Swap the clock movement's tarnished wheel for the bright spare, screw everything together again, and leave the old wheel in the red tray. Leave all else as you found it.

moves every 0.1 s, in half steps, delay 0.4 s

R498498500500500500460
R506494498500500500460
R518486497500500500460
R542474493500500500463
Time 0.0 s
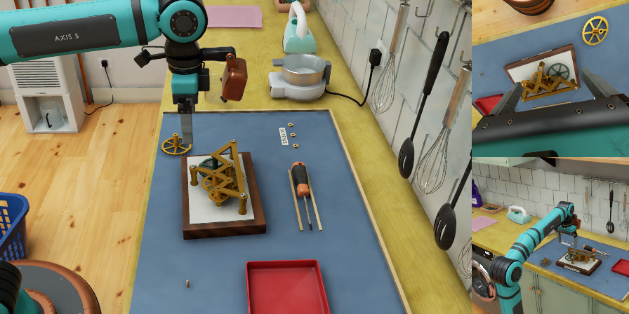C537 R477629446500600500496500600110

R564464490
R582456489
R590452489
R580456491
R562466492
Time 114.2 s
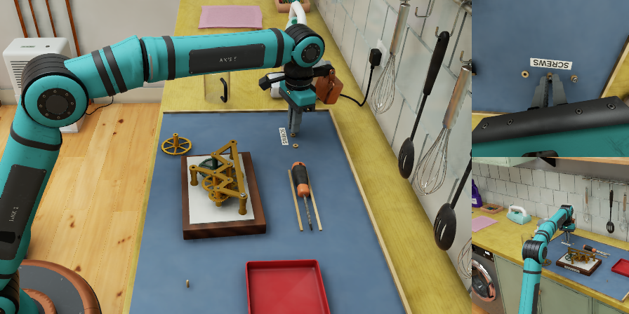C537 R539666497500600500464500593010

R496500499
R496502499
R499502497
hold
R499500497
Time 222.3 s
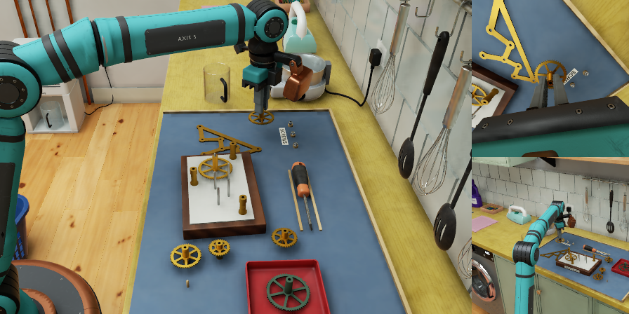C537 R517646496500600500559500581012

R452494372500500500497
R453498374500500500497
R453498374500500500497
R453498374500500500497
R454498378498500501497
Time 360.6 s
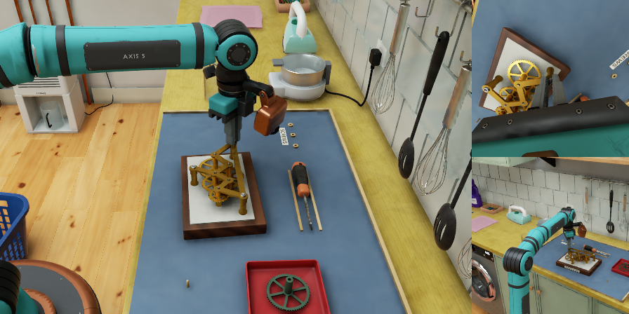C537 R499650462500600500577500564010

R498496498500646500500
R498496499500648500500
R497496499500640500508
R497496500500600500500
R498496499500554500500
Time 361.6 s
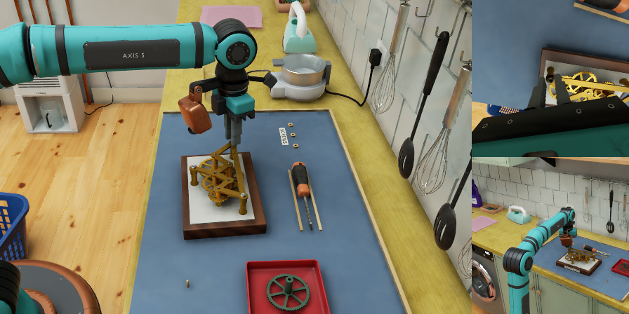C537 R499650462501600500547500412018

R498498499500358500500
R496498498500354500500
R497496499500354500500
R498496499500352500500
R498496498500354500500
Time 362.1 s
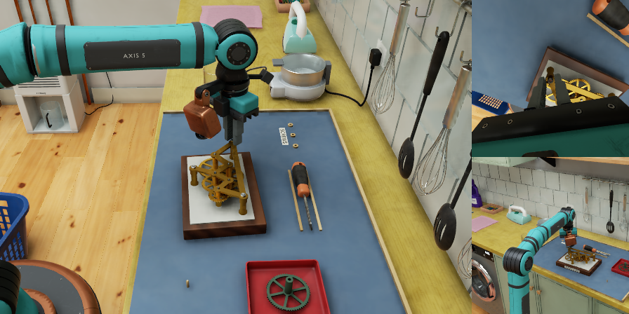C537 R500650462500600500582500443018

R498498500500354500500
R498498499501354498500
R498498499501352498500
R499498499501352499500
R496498498500354500500
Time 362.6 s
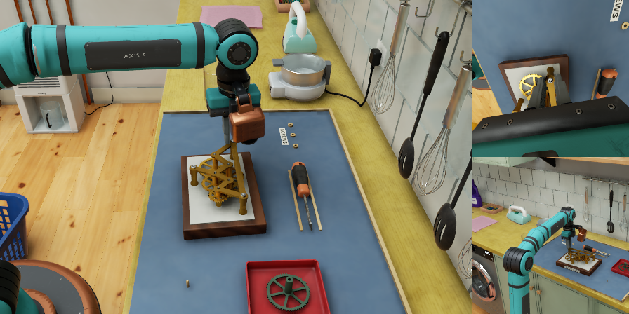C537 R499650462499600500591500542018

R497498499500354500500
R498496498500354500500
R498496500500354500500
R498496500500354500500
R498498499502354501500
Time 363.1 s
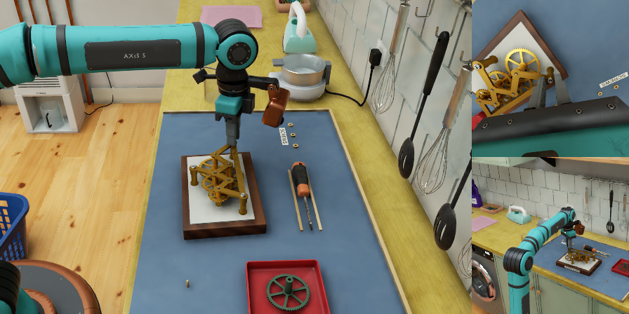C537 R499650462500600500509500600018

R498498499502352501500
R497498497503352500500
R497498499502352499500
R497496499500354500500
R498496498500354500500
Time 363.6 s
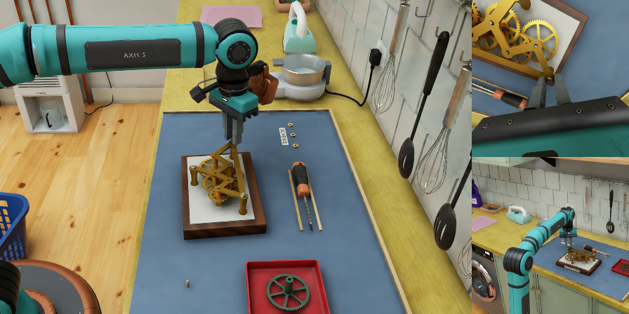C537 R499650462500600500425500566018

R498498500500354500500
R498498499500354500500
R498498499500354500500
R499498499500354500500
R499498498500360500500
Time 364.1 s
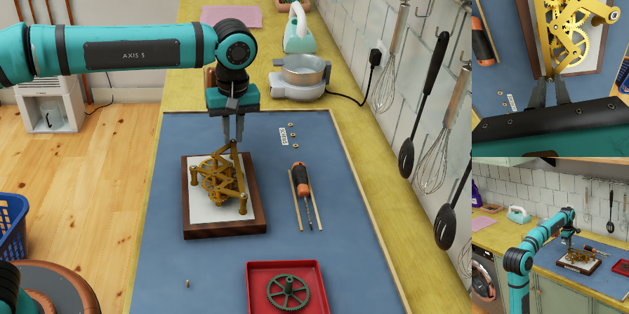C537 R499650462500600500405500468018

R497498499500400500500
R498496498500444500500
hold
hold
R498498500
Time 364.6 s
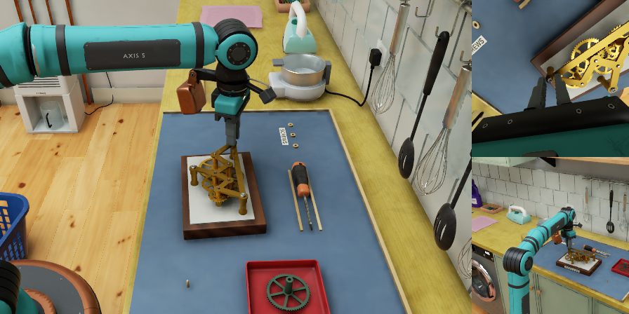C537 R499650462500600500488500401018

hold
R498498500500502500491
hold
hold
hold
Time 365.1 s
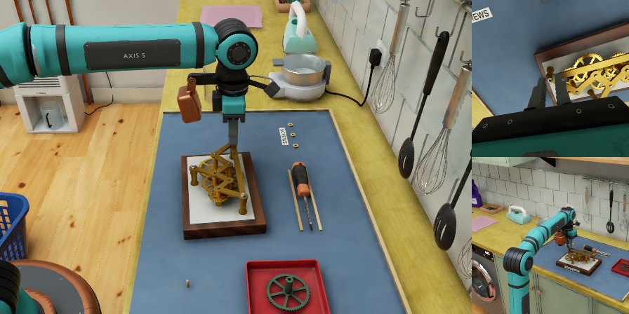C537 R499650462500600500504500400018

R498498498500524500497
R498498498500568500500
R498498498500612500500
R498498498500638500500
R498498499500644500500
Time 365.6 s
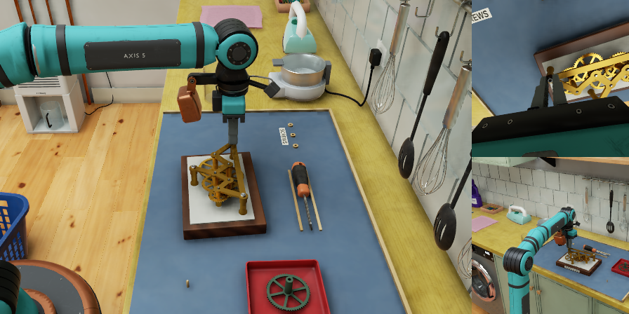C537 R499650462500600500501500400010

R497498499500646500500
R497498500500646500500
R497498497500648500500
R496498498500648500500
R497498497500646500500
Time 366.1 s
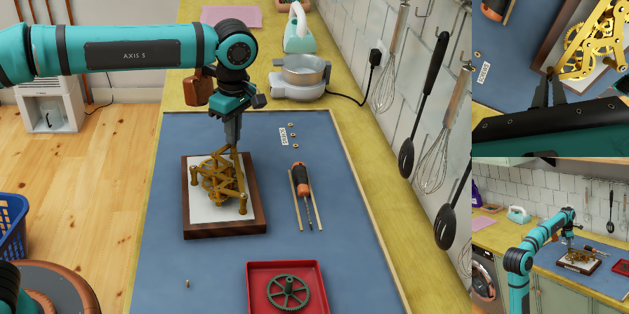C537 R499650462500600500423500436010

R496498498500646500500
R496498499500646500500
R497498497500648500500
R496498498500646500500
R496498499500646500500
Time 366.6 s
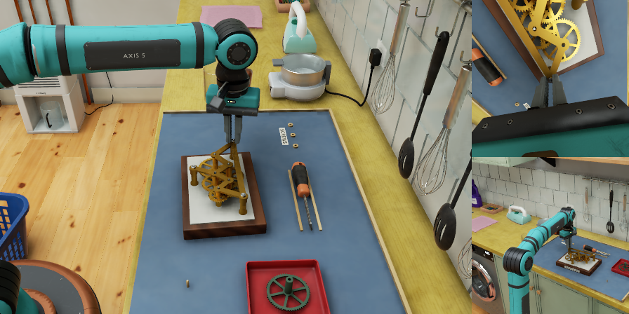C537 R500650462500600500406500534010

R496498499499646502500
R496498499499646502500
R496498499500648502500
R496498498500648500500
R496498499500648500500
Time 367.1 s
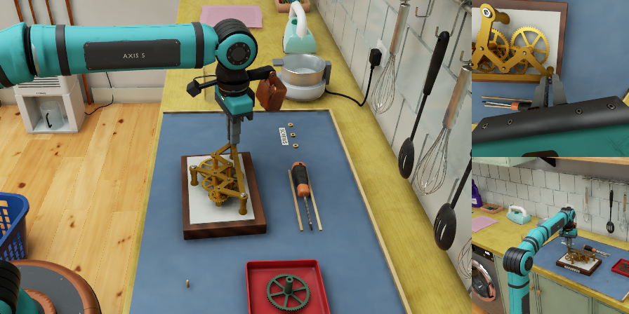C537 R500650462501600500483500598010

R496498500500646500500
R494498499500646500500
R496498499500646500500
R496498500500646500500
R496498501501646502500
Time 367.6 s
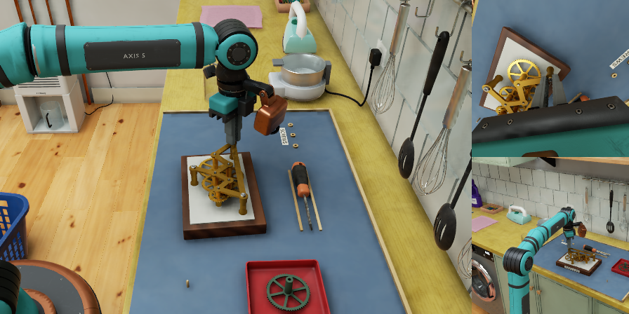C537 R500650462500600500577500564010

R496498500502646502500
R496498501500646502500
R498498501501646502500
R497498499501622502508
R497498500501578501500
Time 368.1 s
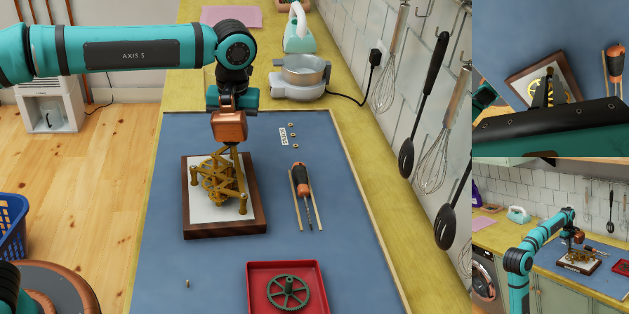C537 R499650462501600500594500466010

hold
hold
R498498499500476500500
R498496499500430500500
R498496499500388500500
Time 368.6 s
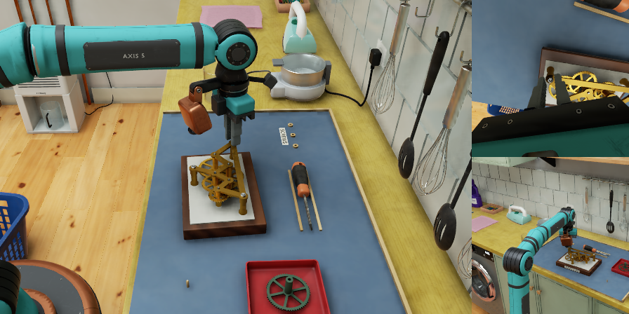C537 R499650462500600500545500411018

R498496499500362500500
R499498499500356500500
R497498500500354497500
R497498499501354497500
R498498498500352498500
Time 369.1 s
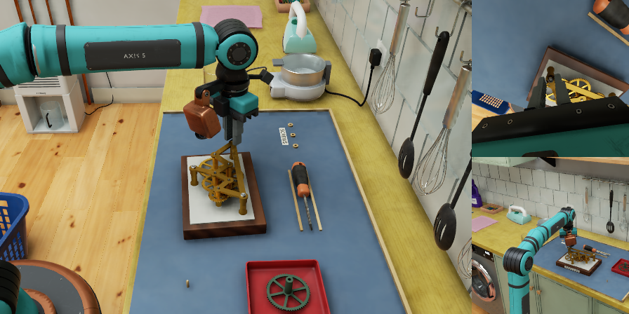C537 R499650462499600500582501443018

R498498498500352500500
R498498500500352500500
R498498499500354500500
R497496500501354498500
R497498500500354500500
